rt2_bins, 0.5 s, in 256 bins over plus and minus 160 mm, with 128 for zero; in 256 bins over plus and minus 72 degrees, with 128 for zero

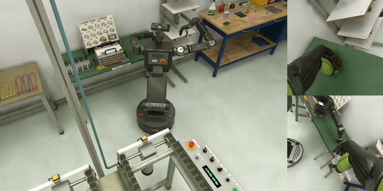R 339 -267 1171, 1 0 -100, 43 90 1, 46, tips 15 16 124, 21 78 125, 4 78 125, -13 78 122, -28 80 109. L 622 37 867, 1 0 -100, -100 3 -1, 23, tips 15 -27 124, 21 -66 126, 4 -63 125, -13 -58 121, -27 -60 109. Base. Camera -1790 -12 2442, 68 6 -73, 8 -100 -1

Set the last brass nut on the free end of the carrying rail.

0 128 128 128 128 128 128 131 128 128 128 128 128 128 128 128 128 128 128 128 128 128 128 96 167 168 128 128 138 234 128 125 128 128 129 128 128 128 128 128 128 128 128 128 128 128 128 128
